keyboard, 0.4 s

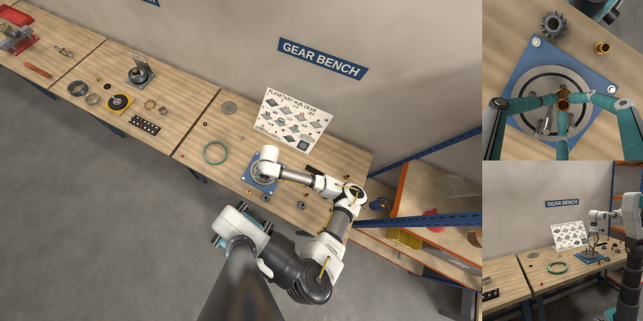R 122 1011 306, 1 100 0, -89 0 45, 15, tips 0 -13 199, 13 8 199, -11 6 200. Base. Camera 1124, 0 93 36, 100 0 0

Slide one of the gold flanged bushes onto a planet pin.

> f9 w1 x15
